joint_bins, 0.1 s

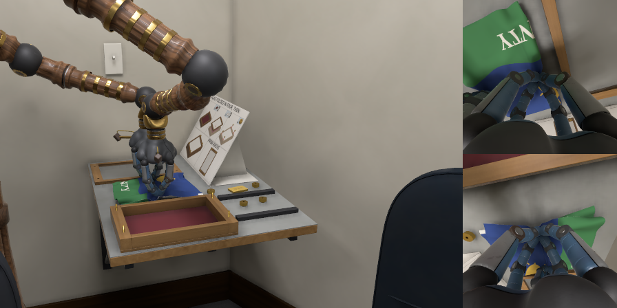R joints 86 61 -129 116 45 -74 -25, 426 -355 32, 0 0 -100, 31 95 0, 0, tips 0 -8 178, 11 1 179, -2 11 177, -17 1 177. L joints -13 54 -87 61 57 -75 -43, 548 -265 31, 0 0 -100, 50 87 -1, 6, tips 0 8 178, 11 -2 179, 0 -17 177, -10 -1 178. Torso joints 503. Base. Camera -886 -980 587, 92 26 -29, 28 -96 1

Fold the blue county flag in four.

128 129 129 131 129 126 129 1 128 128 128 128 128 128 128 128 128 128 128 128 129 129 129 130 128 126 128 0 128 128 128 128 128 128 128 128 128 128 128 128 128 128 128 128
